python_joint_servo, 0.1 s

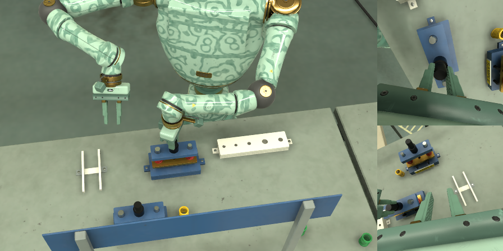R joints 88 63 -87 127 -146 83 35, 475 -240 264, 57 10 -82, 17 -98 0, 30. L joints 70 0 -74 76 105 -122 13, 450 -47 155, 0 0 -100, 99 -15 0, 24. Torso joints 449. Base. Camera 1324 185 1528, -57 -12 -82, -20 98 0
right.servo_j([1.533, 1.101, -1.524, 2.217, -2.556, 1.452, 0.617])
right.gripper.move(0.030)
left.servo_j([1.216, 0.001, -1.292, 1.319, 1.839, -2.129, 0.234])
left.gripper.move(0.024)
torso.move(0.449)
base.move(0.000, 0.000, 0.000)

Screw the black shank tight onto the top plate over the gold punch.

right.servo_j([1.530, 1.101, -1.525, 2.217, -2.558, 1.450, 0.618])
left.servo_j([1.180, -0.010, -1.246, 1.318, 1.819, -2.179, -0.234])
left.gripper.move(0.000)
torso.move(0.450)
